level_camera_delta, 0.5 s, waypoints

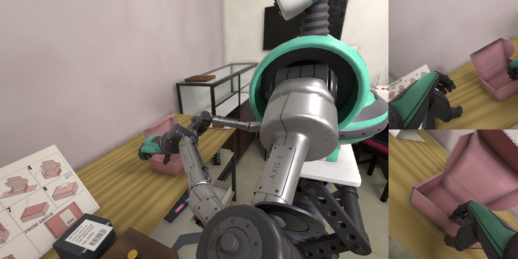R -84 520 844, 0 100 -1, -92 1 39, 40, tips 15 19 124, 21 74 125, 4 74 125, -13 74 122, -27 77 109. L -165 357 580, -20 91 37, 79 37 -48, 44, tips 15 -17 124, 21 -76 125, 5 -76 125, -13 -77 122, -28 -78 109. Base. Camera 563, -4 41 91, 99 10 0

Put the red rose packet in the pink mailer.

R510457499500500500499t500500500i500500500m500500500r500500500l500500500 L519532503489520499502t500501500i500500501m499499500r500499500l500500500 B500500500
